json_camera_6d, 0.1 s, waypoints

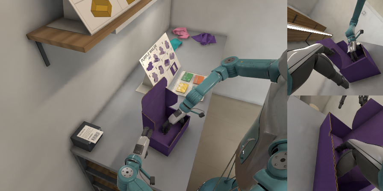R 169 190 1066, -1 74 68, -92 26 -29, 96, tips 16 -11 122, 21 104 125, 4 106 125. L 16 215 848, 20 14 97, -19 98 -10, 96, tips 15 13 123, 21 -105 124, 4 -107 125. Base. Camera 1667, -2 -73 -68
{"right": {"position": [0.169, 0.190, 1.066], "rotation": [0.393, 0.625, -0.675, -0.920, 0.261, -0.294], "gripper": 0.096, "thumb": [0.016, -0.011, 0.122], "index": [0.021, 0.104, 0.125], "middle": [0.004, 0.106, 0.125]}, "left": {"position": [0.016, 0.215, 0.848], "rotation": [0.960, 0.169, -0.225, -0.194, 0.976, -0.095], "gripper": 0.096, "thumb": [0.015, 0.013, 0.123], "index": [0.021, -0.105, 0.124], "middle": [0.004, -0.107, 0.125]}, "base": [0.000, 0.000, 0.000]}

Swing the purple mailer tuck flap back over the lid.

{"right": {"position": [0.172, 0.197, 1.073], "rotation": [0.391, 0.620, -0.680, -0.920, 0.283, -0.271], "gripper": 0.086, "thumb": [0.016, -0.008, 0.123], "index": [0.021, 0.106, 0.125], "middle": [0.004, 0.105, 0.125]}, "left": {"position": [0.036, 0.175, 0.779], "rotation": [0.970, 0.124, -0.209, -0.177, 0.949, -0.261], "gripper": 0.096, "thumb": [0.015, 0.013, 0.123], "index": [0.021, -0.105, 0.125], "middle": [0.004, -0.107, 0.125]}, "base": [0.000, 0.000, 0.000]}
